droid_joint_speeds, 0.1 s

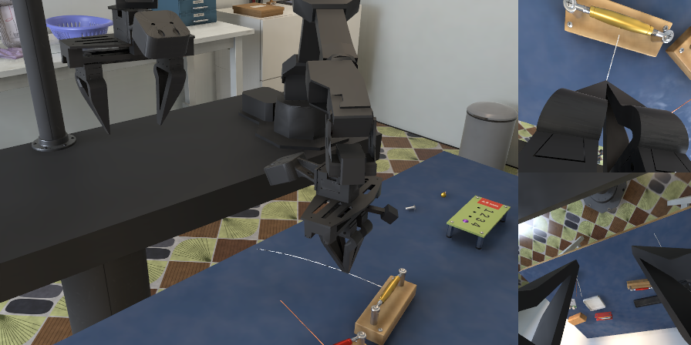R joints 64 35 41 -1 106 66, 288 -20 1041, 0 -4 -100, 4 100 -4, 66. L joints 36 38 72 -2 68 -125, 481 169 852, 4 1 -100, 31 -95 0, 0. Camera 857 -257 1268, -71 54 -45, 60 80 0

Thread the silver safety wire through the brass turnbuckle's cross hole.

[0.00, 0.00, 0.00, 0.00, 0.00, 0.00, 0.00, -0.01, 0.02, -0.04, 0.00, 0.01, -0.02, 1.00]
